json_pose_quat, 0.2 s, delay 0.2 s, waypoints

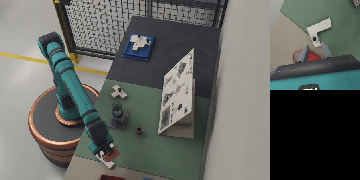R 526 -451 953, 0 1 -100, 55 83 0, 41. Base. Camera 899 -1000 2285, -20 57 -80, 96 28 -4
{"arm": {"position": [0.526, -0.451, 0.953], "rotation": [0.000, -0.289, -0.957, -0.003], "gripper": 0.041}, "base": [0.000, 0.000, 0.000]}

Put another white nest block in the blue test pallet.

{"arm": {"position": [0.526, -0.454, 0.920], "rotation": [-0.001, -0.289, -0.957, 0.000]}, "base": [0.000, -0.001, 0.000]}
